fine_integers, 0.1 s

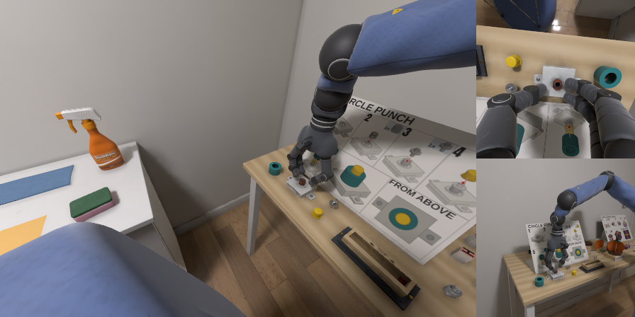R 541 233 884, 0 -1 -100, 14 99 -1, 32, tips 0 -28 177, 15 26 178, -15 26 178. Base. Camera 110 65 1286, 50 59 -63, 76 -65 0
54146,23293,88377,-2236,-31334,116,3170,0,-2791,17651,1517,2625,17826,-1517,2633,17813,0,0,0

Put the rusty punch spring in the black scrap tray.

54203,23300,86766,-2249,-31366,-7,3241,0,-2841,17647,1517,2686,17821,-1517,2658,17806,5,9,2
